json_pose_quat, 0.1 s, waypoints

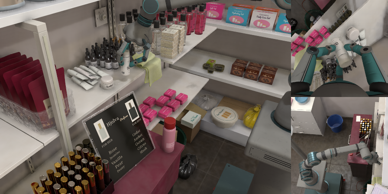R 692 218 283, 37 16 -91, 85 34 40, 30, tips 0 -24 178, 24 13 178, -21 12 178. Camera 109 987 741, 44 -70 -55, -84 -54 1
{"arm": {"position": [0.692, 0.218, 0.283], "rotation": [0.113, 0.547, 0.811, 0.173], "gripper": 0.030, "thumb": [0.000, -0.024, 0.178], "index": [0.024, 0.013, 0.178], "middle": [-0.021, 0.012, 0.178]}}

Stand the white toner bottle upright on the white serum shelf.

{"arm": {"position": [0.698, 0.214, 0.282], "rotation": [0.117, 0.548, 0.810, 0.174], "gripper": 0.016, "thumb": [0.000, -0.013, 0.173], "index": [0.006, 0.005, 0.169], "middle": [-0.002, 0.003, 0.168]}}
